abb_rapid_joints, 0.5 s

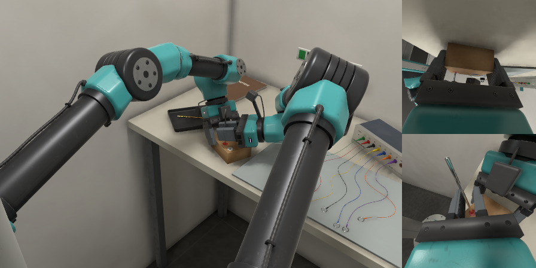R joints -1 62 70 63 72 53, 697 -14 75, -8 97 -21, 100 8 0, 20. L joints -14 74 45 9 80 -118, 742 -10 24, -36 -38 -85, 73 -68 0, 80. Camera -180 -259 676, 78 28 -56, 34 -94 1
T_ROB_R: MoveAbsJ [-1.2,62.4,70.0,62.6,71.8,52.7], vmax, fine, tool0;
T_ROB_R: g_MoveTo 20.2;
T_ROB_L: MoveAbsJ [-14.5,74.0,45.4,9.2,80.3,-117.9], vmax, fine, tool0;
T_ROB_L: g_MoveTo 79.8;

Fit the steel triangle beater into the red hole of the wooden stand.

T_ROB_R: MoveAbsJ [2.2,59.6,69.5,59.9,75.7,54.5], vmax, fine, tool0;
T_ROB_R: g_MoveTo 60.2;
T_ROB_L: MoveAbsJ [-14.4,74.0,44.8,9.1,81.0,-117.9], vmax, fine, tool0;
T_ROB_L: g_MoveTo 93.8;
